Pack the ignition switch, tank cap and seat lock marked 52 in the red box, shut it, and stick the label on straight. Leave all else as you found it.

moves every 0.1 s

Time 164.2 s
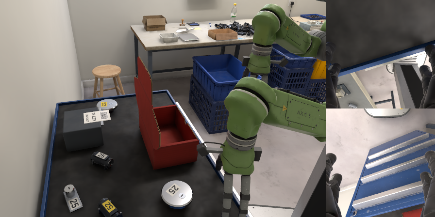C532 R580604443500600500491500400126t518426647i518574647m482574647r482426647e645569473 L542622352500600500508500600126t518574647i518426647m482426647r482574647e615579368

R501500500 L501499500t500499500i500501500m500501500r500499500
R498498504500499501500t500506500i500494500m500494500r500506500 L501488499499508500500t500494500i500506500m500506500r500494500
R494496510500497502500t500512500i500489500m500489500r500511500 L499471497498521499500t500488500i500512500m500512500r500488500
R490494514501496503500t500511500i500489500m500489500r500511500e498503498 L496462499496533498500t500489500i500511500m500511500r500489500
R488493516501496504500t500509499i500490499m500490499r500510499e496505497 L493463502494542496500t500491500i500511500m500511500r500489500
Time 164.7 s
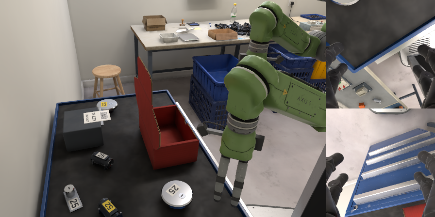C532 R577603447498600501495500400110t518437647i518563647m482563647r482437647e645569473 L541612351501600497537503593110t518563647i518437647m482437647r482563647e612574368

R486493518501495504500t500506500i500489500m500489500r500511500 L490470506493547494500t500494500i500511500m500511500r500489500
R484493520501494504500t500505500i500489500m500489500r500511500 L489477508493548494500t500495500i500511500m500511500r500489500
R483492522502494504500t500505500i500489500m500489500r500511500e493504497 L489481509494548494500t500495500i500511500m500511500r500489500
R482491523502494505500t500507500i500496500m500496500r500504500e492503497 L490483510495548493500t500493500i500504500m500504500r500496500e495493503
R482491524502493505500t500508500i500496500m500496500r500504500 L492486511496548493500t500492500i500504500m500504500r500496500
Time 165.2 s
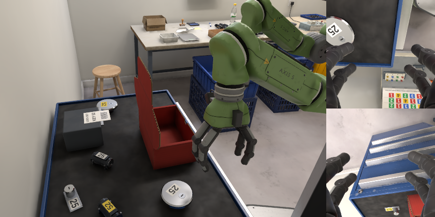C532 R566598459489599502507503400084t518448647i518548647m482548647r482452647e642570471 L535599355502598481598502518083t518551647i518452647m482452647r482548647e606566371

R482490525502493505500t500498500 L495487511498548494500t500502500
R481490525502493506500t500503500i500486499m500486499r500514499 L497488512500548496500t500497500i500514499m500514499r500486499
R481490524503493506500t500501500i500499500m500499500r500501500 L499488511500548497500t500499500i500501500m500501500r500499500
R481490524503494505500t500505500i500498500m500498500r500502500 L501488511500549499500t500495500i500502500m500502500r500498500
R481490524503494505500t500503500i500506500m500506500r500494500e485503501 L503489512501549501500i500494500m500494500r500506500
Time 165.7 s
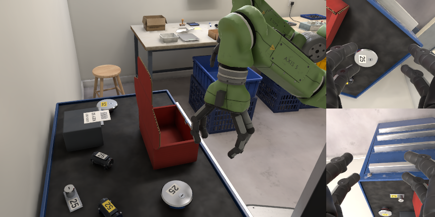C532 R556594472481598504518507402075t518451647i518543647m482543647r482457647e636570471 L533593361491598483580496440075t518548647i518458647m482458647r482542647e607566372

R482491523503494505500 L504491512500549502500
R484491522503494505500i500503500m500503500r500497500e492501501 L504491511499549503500e512510499
R485491520502494505500e496497501 L504492512497549504500e513507500
R486493518502495504500e497497501 L503494512495548505500e511508500
R487493516502496504500e496496501 L501496513493548504500e509506501
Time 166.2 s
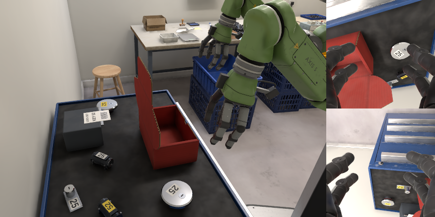C532 R546589484472596505529513405076t518454647i518546647m482546647r482454647e630569472 L534588369473596496491493401076t518547647i518454647m482454647r482546647e614572372

R489494514502496503500 L499497514490548503500e506503501
R493496510502497502500 L498498510492535503500e504501501
R497498504 L500500504496516501500
hold
hold
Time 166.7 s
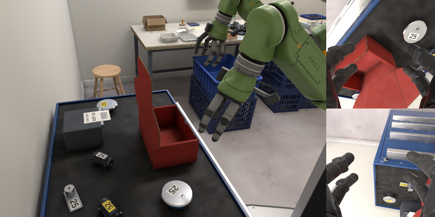C532 R543588488470595506532516407076t518454647i518546647m482546647r482454647e628568473 L533588372469595499452484414076t518547647i518454647m482454647r482546647e616572372

hold
hold
L501499500
R502499500 L501499500
hold
L502499500
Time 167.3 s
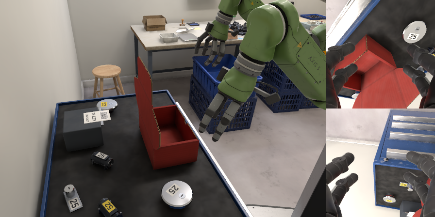C532 R543588488470595506532516407076t518454647i518546647m482546647r482454647e628568473 L534588372469595499453484413076t518547647i518454647m482454647r482546647e616572372

hold
hold
B501499501
R501500500 B507496510
B517491526
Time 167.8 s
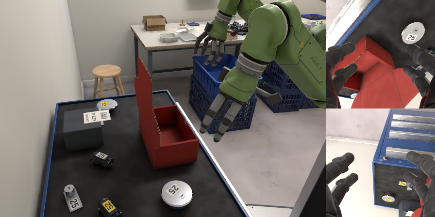C532 R542587487469595506533516407076t518454647i518546647m482546647r482454647e626568473 L534587371469595499454484413076t518547647i518454647m482454647r482546647e615572373

B528486542
L495502502500500500500 B537482555
B543479563
B545478566
B544479564
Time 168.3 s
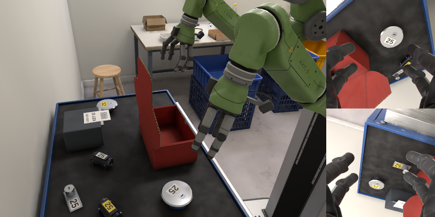C532 R506588471469595498554516417076t518454647i518546647m482546647r482454647e596568476 L525588357470595492475484405076t518547647i518454647m482454647r482546647e607572376

B540481559
B531484547
L506498498 B521489532
B509495515
hold
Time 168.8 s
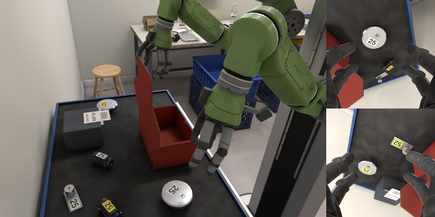C532 R489588458470595495564516425076t518454647i518546647m482546647r482454647e575568475 L522588347471595488487484402076t518547647i518454647m482454647r482546647e600572377

hold
hold
hold
hold
hold
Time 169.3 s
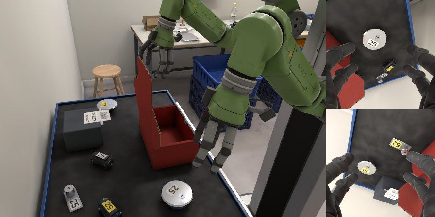C532 R490588458470595495564516425076t518454647i518546647m482546647r482454647e574568475 L523588347471595488487484402076t518547647i518454647m482454647r482546647e600572377

hold
hold
hold
L488505492501506498500
L470513484502512495500
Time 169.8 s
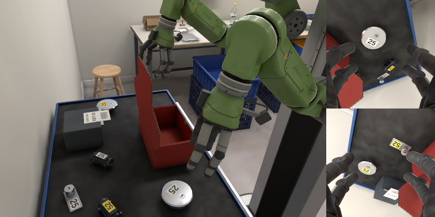C532 R491587458469595494564516425076t518454647i518546647m482546647r482454647e574568475 L521588346472595490483485403076t518547647i518454647m482454647r482546647e597572376

L456518481501516494500e458492480
L449520482501519493500
L446520485501520493500
L446519489500520493500
L446518493500519494500
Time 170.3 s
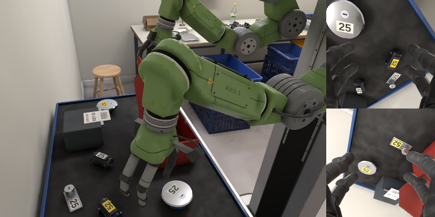C532 R490588458469595495564516425076t518454647i518546647m482546647r482454647e574568475 L491601337487599501447494416076t518546647i518454647m482454647r482546647e570565365

L447517496501518495500
L453515498501516496500
L460513500501514497500
L477507501500508499500
L493501501499503501500
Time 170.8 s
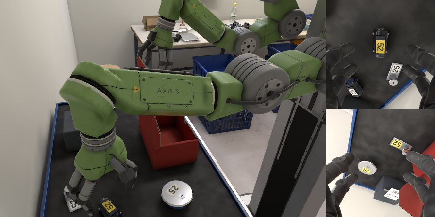C532 R490588458470595495564516425076t518454647i518546647m482546647r482454647e575568475 L471608337497600506429502430076t518546647i518454647m482454647r482546647e546552359

hold
hold
hold
hold
hold
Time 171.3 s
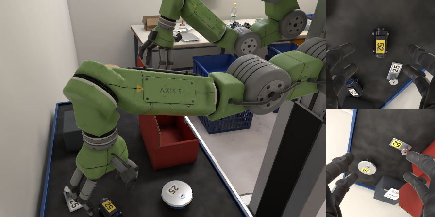C532 R490588458469595495564516425076t518454647i518546647m482546647r482454647e575568475 L471608337495600505428500430076t518546647i518454647m482454647r482546647e547553359

L500500500
hold
hold
hold
L502513501t500495499i500506500m500506500r500494500
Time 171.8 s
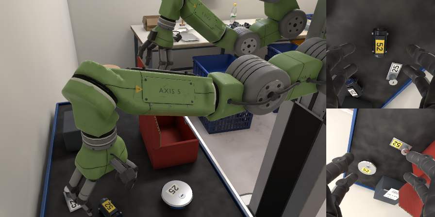C532 R490588458469595495564516425076t518454647i518546647m482546647r482454647e575568475 L471608337495600505428500430076t518546647i518454647m482454647r482546647e547553359

L502527501t500489499i500511500m500511500r500489500
L502531500t500488500i500512500m500512500r500488500
L501526500t500488500i500512500m500512500r500488500
L501520501t500489500i500512500m500512500r500488500
L501514501t500488500i500512500m500512500r500488500
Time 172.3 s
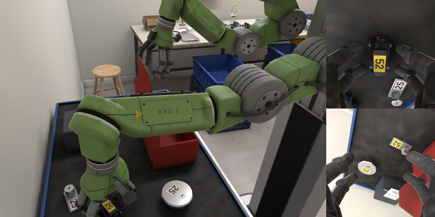C532 R490588458470595495564516425076t518454647i518546647m482546647r482454647e575568475 L471623337496600505428500430040t518528646i518472647m482472647r482528647e547558359

L502507501t500488500i500512500m500512500r500488500
Lt500498499i500503499m500503499r500497499
Lt500494498i500510497m500510497r500490497
Lt500488495i500519493m500519493r500481493
Lt500484494i500523491m500523491r500477491
Li500521492
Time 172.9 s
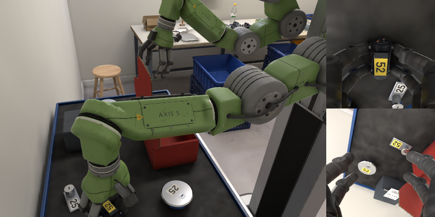C532 R490588458469595495564516425076t518454647i518546647m482546647r482454647e575568475 L471624337495600505428500430028t518522646i518478646m482478646r482522646e547559359

Lt500486495
Lt500489496i500517494m500518493r500482493
Lt500492497i500513496m500515495r500485495
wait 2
Lm500514495
L501498500
hold
L502498501
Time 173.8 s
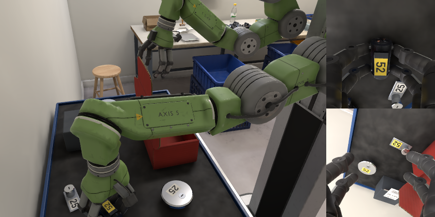C532 R490588458469595495564516425076t518454647i518546647m482546647r482454647e575568475 L471624337495600505428500430027t518522646i518479646m482478646r482522646e547559359

hold
hold
hold
L505485500500499501500
L512472500501496501500
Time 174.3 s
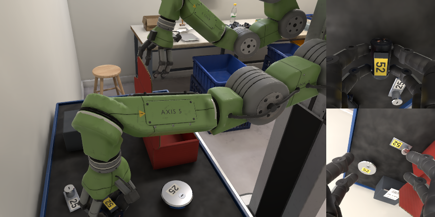C532 R490588458470595495564516425076t518454647i518546647m482546647r482454647e575568475 L472622337495600505429500430027t518522646i518479646m482478646r482522646e548559359

L528468501502491501500t501490497i500514495m500516494r500484494
L544470503503486501500t501489496i500517494m500518493r500481493
L555474507503482501500t501487496i500519493m500520493r500479492
Re498501500 L559478512503478501500t500486495i500520492m500521492r500478491e547515513
L557479521501475499500
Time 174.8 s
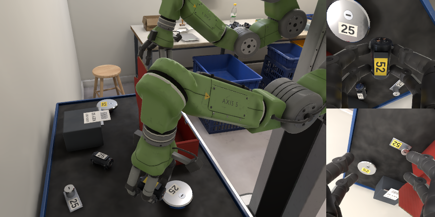C532 R490588458470595495564516425076t518454647i518546647m482546647r482454647e575568475 L494607339489599506451500413026t518521646i518479646m482478646r482522646e570568364

L550478530500474498500
L537479543500474499500
L523481554500474500500
L508486560500476500500e514495523
L496491563500478501500
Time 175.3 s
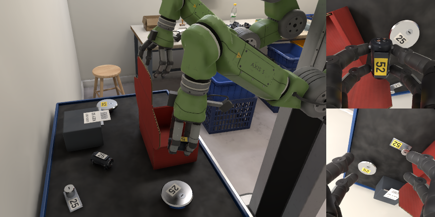C532 R491588458470595495564516425076t518454647i518546647m482546647r482454647e574568475 L511596366485599498501498400026t518521645i518479645m482478646r482522646e589567378

L488497562501481501500
L485500560502484501500
L484504553502486501500
L486506544502489500500
L493504525502494500500
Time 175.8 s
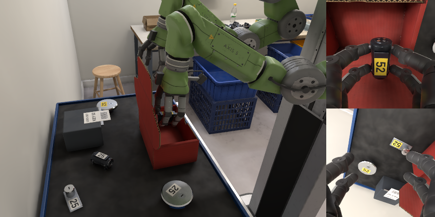C532 R490588458469595495564516425076t518454647i518546647m482546647r482454647e574568475 L503598394486599495527499404026t518521645i518479645m482478646r482522646e584564387

L499501508501498501500
hold
hold
hold
hold
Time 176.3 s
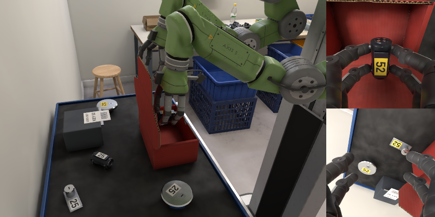C532 R490588458469595495564516425076t518454647i518546647m482546647r482454647e574568475 L503598395485599495528500404026t518521645i518479645m482478646r482522646e584564387

L500500500
hold
hold
Li499519493m499522492r499478492
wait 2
L500514499
